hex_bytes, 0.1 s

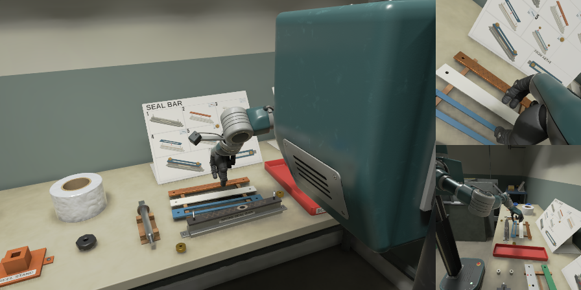R -14 427 793, -2 100 0, -28 0 96, 37, tips 15 21 124, 24 73 125, 6 74 125, -10 40 65, -22 39 58. Camera 526, -2 37 93, 100 5 0

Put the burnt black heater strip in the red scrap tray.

7CE6F28068057F67B7A507FC7C880B80681980680A812806800800800800800800
